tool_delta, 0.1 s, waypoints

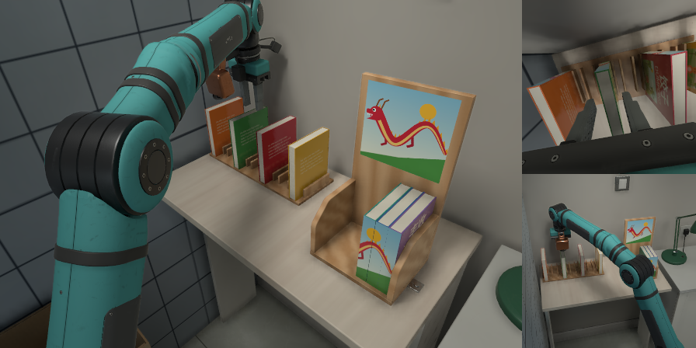R -44 368 901, 3 100 3, 69 0 -73, 40. Base. Camera 1350, -3 55 83, 100 6 0

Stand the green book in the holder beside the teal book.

R502499501500500500500 B500500500
